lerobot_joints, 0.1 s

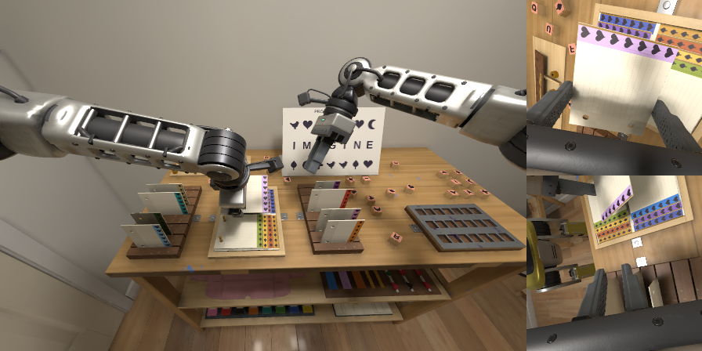R joints 96 36 -91 75 -52 95 -42, 458 -130 171, -38 41 -83, 91 -1 -42, 20. L joints 102 25 -105 117 65 -78 6, 440 46 104, 48 -1 -88, -88 2 -48, 99. Torso joints 408. Base. Head -2 40. Camera 125 -3 430, 76 -3 -65, -3 -100 0
{"right_j1.pos": 95.7, "right_j2.pos": 36.2, "right_j3.pos": -91.0, "right_j4.pos": 75.3, "right_j5.pos": -52.2, "right_j6.pos": 94.7, "right_j7.pos": -42.5, "right_grip.pos": 18, "left_j1.pos": 101.5, "left_j2.pos": 24.6, "left_j3.pos": -104.7, "left_j4.pos": 117.4, "left_j5.pos": 65.3, "left_j6.pos": -78.3, "left_j7.pos": 6.4, "left_grip.pos": 90, "t1.pos": 407.5, "forward.pos": 0.0, "left.pos": 0.0, "turn_left.pos": 0.0, "pan.pos": -2.0, "tilt.pos": 40.4}

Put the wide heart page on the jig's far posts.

{"right_j1.pos": 95.9, "right_j2.pos": 44.9, "right_j3.pos": -90.6, "right_j4.pos": 85.5, "right_j5.pos": -58.0, "right_j6.pos": 89.0, "right_j7.pos": -44.5, "right_grip.pos": 18, "left_j1.pos": 99.7, "left_j2.pos": 24.5, "left_j3.pos": -103.3, "left_j4.pos": 108.5, "left_j5.pos": 74.7, "left_j6.pos": -76.6, "left_j7.pos": -3.7, "left_grip.pos": 85, "t1.pos": 407.6, "forward.pos": 0.0, "left.pos": 0.0, "turn_left.pos": 0.0, "pan.pos": -2.0, "tilt.pos": 40.4}
